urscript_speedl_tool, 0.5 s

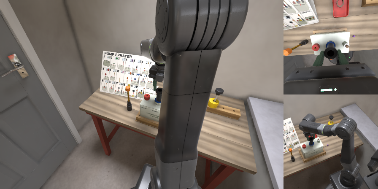R 95 445 552, 0 100 -1, 92 0 -39, 44. Base. Camera 676, 0 66 75, 100 0 0

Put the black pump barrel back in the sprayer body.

speedl(in_tool([0.000, 0.000, 0.106, 0.00, 0.01, 0.00]), a=5)
rq_move(176)
set_base([0.000, 0.000, 0.000])
